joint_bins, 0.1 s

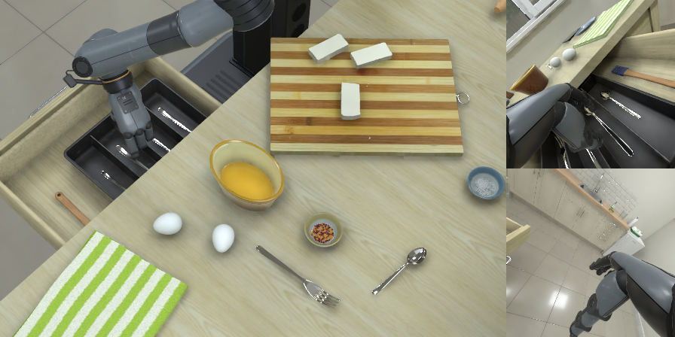R joints 61 99 -45 113 -100 71 -132, 530 -290 327, 0 0 -100, 98 -21 0, 96, tips 17 -13 122, 29 106 123, 6 107 125, -18 107 121. L joints 89 47 -104 85 -111 86 -48, 570 204 82, 1 4 -100, -31 -95 -4, 28, tips 17 -16 124, 26 -76 125, 6 -44 75, -13 -40 67. Torso joints 627. Camera 1085 1025 1576, -37 -34 -86, -67 74 0

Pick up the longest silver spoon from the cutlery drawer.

128 128 128 128 128 128 128 255 128 128 128 128 128 128 128 128 128 128 128 128 125 125 127 124 126 125 129 75 128 128 128 128 128 128 128 128 128 128 128 128 128
